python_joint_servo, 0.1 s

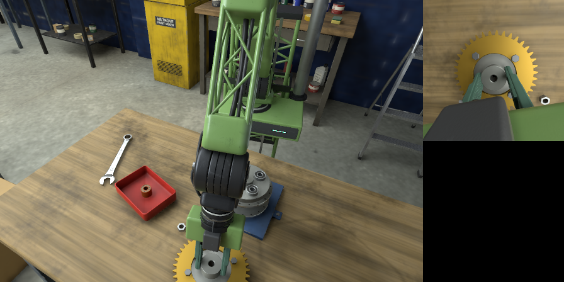R joints -2 35 113 0 15 0, 846 34 35, 30 1 -95, 5 -100 0, 44. Torso joints 547. Camera 1101 100 617, -74 -20 -64, -28 96 1
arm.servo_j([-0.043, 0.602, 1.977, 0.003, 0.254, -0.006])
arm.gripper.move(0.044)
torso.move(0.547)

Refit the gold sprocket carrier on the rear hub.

arm.servo_j([-0.043, 0.593, 1.975, 0.003, 0.266, -0.006])
arm.gripper.move(0.035)
